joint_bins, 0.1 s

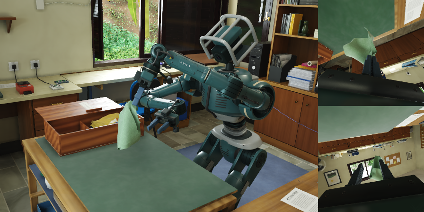R joints 67 28 -85 128 -4 -82 80, 480 6 207, 92 31 -25, -32 95 0, 45. L joints 113 14 -84 56 82 -91 5, 642 106 388, 49 0 -87, 51 81 29, 2. Torso joints 348. Base. Camera 1230 1089 764, -55 -77 -32, -82 57 3

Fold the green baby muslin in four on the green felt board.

128 128 128 128 128 128 128 105 130 126 129 128 129 126 125 5 128 128 128 128
